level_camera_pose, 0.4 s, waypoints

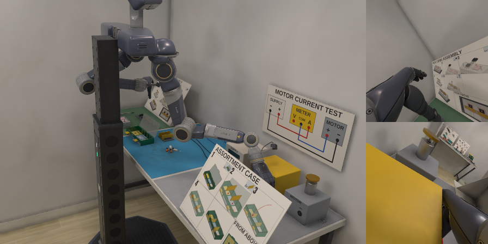R 385 782 1193, 5 100 3, 36 1 -93, 0, tips 14 37 105, 19 56 108, 7 45 63, -10 43 55, -22 42 51. L -180 579 2025, 14 76 63, -3 64 -77, 96, tips 15 12 123, 21 -106 124, 4 -106 125, -13 -107 122, -28 -104 102. Base. Camera 811, 2 36 93, 100 -4 0
R596695548505600503536501407000t500500500i500500500m500500500r500500500l500500500 L455645756514576563497564423096t500500500i500500500m500500500r500500500l500500500 B500500500

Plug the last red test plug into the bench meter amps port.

R596695549504600502536500407002t500497500i500503500r500499500l501499500 L456645757514576563497564423096 B500500501
